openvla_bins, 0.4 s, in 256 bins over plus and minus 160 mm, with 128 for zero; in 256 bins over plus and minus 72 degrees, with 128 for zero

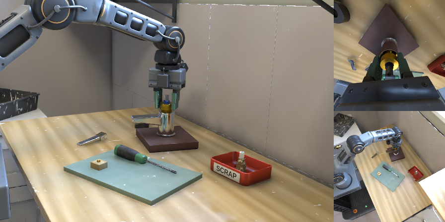R -1 -20 1200, -3 97 25, 95 10 -29, 39. Camera 1244, 2 -97 -25

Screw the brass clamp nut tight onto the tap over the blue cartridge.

128 128 128 126 211 149 81
